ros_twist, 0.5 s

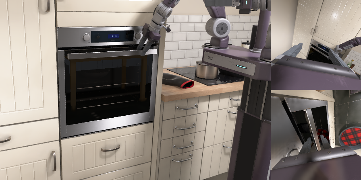R 399 -406 1207, 20 -46 -87, 0 89 -46, 39. L 415 133 1491, 54 -84 -7, -83 -55 9, 110. Camera 1250 1030 1503, -48 -83 -30, -87 49 4

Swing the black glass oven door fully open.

right_twist: {linear: {x: 0.005, y: -0.015, z: -0.028}, angular: {x: -0.01, y: -0.01, z: 0.02}}
right_gripper: {position: 0.039}
left_twist: {linear: {x: 0.000, y: 0.000, z: 0.000}, angular: {x: 0.00, y: 0.00, z: 0.00}}
left_gripper: {position: 0.110}
